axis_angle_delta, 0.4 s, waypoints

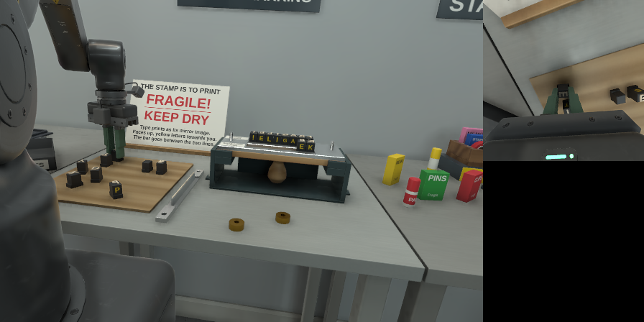R 599 165 24, 0 0 -100, -24 -97 0, 18. Base. Camera -85 -207 251, 95 8 -31, 10 -99 6

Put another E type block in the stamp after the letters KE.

position: -1.5 -9.8 8.8; rotation: 0.00 0.00 -1.00 17.8; gripper: 1.1
